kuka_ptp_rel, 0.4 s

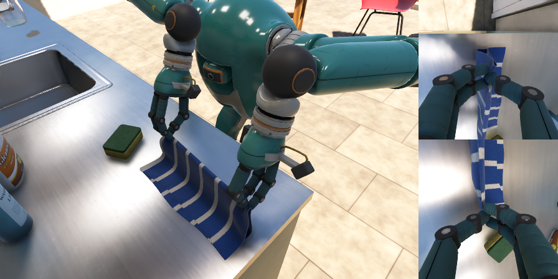R joints 154 17 -94 75 104 -74 92, 488 197 91, 40 9 -91, 91 -6 40, 0, tips 0 -6 145, 12 1 146, -12 2 146. L joints 8 112 34 100 -77 81 21, 502 445 89, 33 1 -94, 94 -5 33, 0, tips 0 5 141, 12 -7 144, -12 -6 144. Torso joints 366. Camera 719 614 497, -47 -55 -69, -73 68 -4

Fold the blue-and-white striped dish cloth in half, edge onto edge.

R: PTP_REL {A1 0.12, A2 -1.90, A3 -1.71, A4 9.95, A5 -3.79, A6 3.36, A7 11.95}
R: GRIP(0.5)
L: PTP_REL {A1 -2.69, A2 -17.68, A3 8.35, A4 14.65, A5 -12.81, A6 5.86, A7 4.49}
